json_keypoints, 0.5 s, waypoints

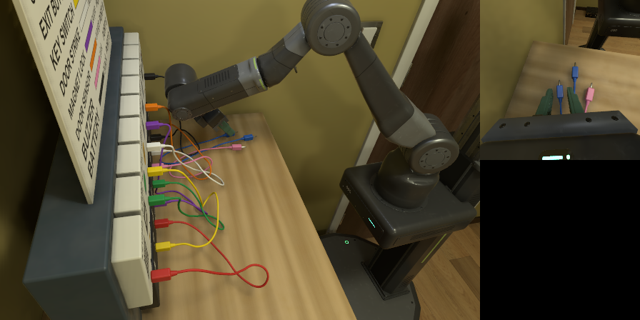R 513 -270 31, -59 -11 -80, -21 98 1, 28. Camera 746 486 643, -26 -69 -68, -96 29 7
{"arm": {"points": [584.2, -256.0, 127.2, 518.3, -293.1, 31.0, 508.5, -246.4, 31.5]}}

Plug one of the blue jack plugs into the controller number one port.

{"arm": {"points": [576.8, -257.3, 117.6, 508.4, -280.7, 21.4, 504.3, -261.1, 21.6]}}
